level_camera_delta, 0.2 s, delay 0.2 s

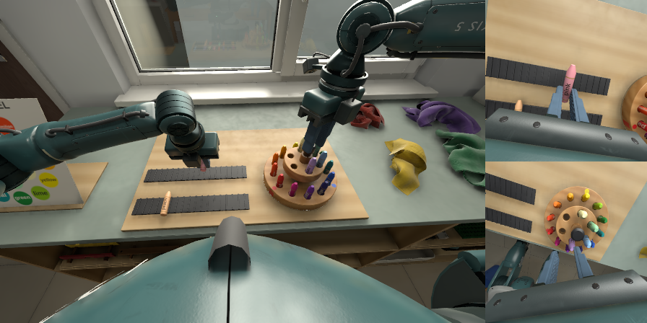R 157 273 292, -5 100 -6, 84 7 54, 30. L -109 379 327, 2 96 29, 100 -2 1, 14. Base. Head -3 49. Camera 467, 0 75 66, 100 0 0

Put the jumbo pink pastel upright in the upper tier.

R471497509486468510500 L541473494529504499495 B500500500
